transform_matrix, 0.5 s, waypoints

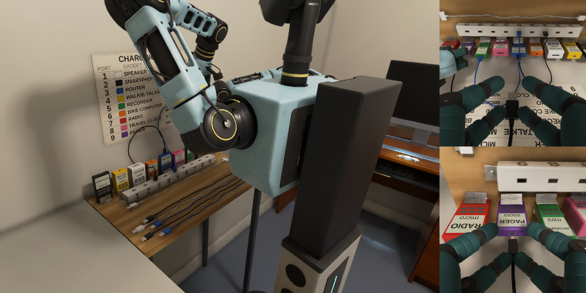R 548 -122 123, 35 8 -93, -17 99 2, 27, tips 19 -22 131, 19 22 131, -19 8 131, -19 -8 131. L 420 39 357, 40 6 -92, -15 99 0, 17, tips 19 17 132, 19 -16 131, -19 -15 131, -19 13 130. Base. Camera -322 557 579, 68 -60 -42, -65 -76 5
right matrix: -0.922 -0.171 0.347 0.548 -0.151 0.985 0.082 -0.122 -0.356 0.023 -0.934 0.123; gripper: 0.027; thumb: 0.019 -0.022 0.131; index: 0.019 0.022 0.131; middle: -0.019 0.008 0.131; ring: -0.019 -0.008 0.131
left matrix: -0.906 -0.146 0.396 0.420 -0.133 0.989 0.059 0.039 -0.401 0.001 -0.916 0.357; gripper: 0.017; thumb: 0.019 0.017 0.132; index: 0.019 -0.016 0.131; middle: -0.019 -0.015 0.131; ring: -0.019 0.013 0.130
base: 0.000 0.000 0.000

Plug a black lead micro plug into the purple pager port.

right matrix: -0.905 -0.153 0.398 0.553 -0.139 0.988 0.063 -0.119 -0.403 0.002 -0.915 0.111; middle: -0.019 -0.007 0.123; ring: -0.019 0.008 0.123
left matrix: -0.906 -0.146 0.397 0.419 -0.133 0.989 0.059 0.039 -0.401 0.001 -0.916 0.357; thumb: 0.019 0.016 0.131; index: 0.019 -0.017 0.131; middle: -0.023 -0.003 0.126; ring: -0.019 0.002 0.126
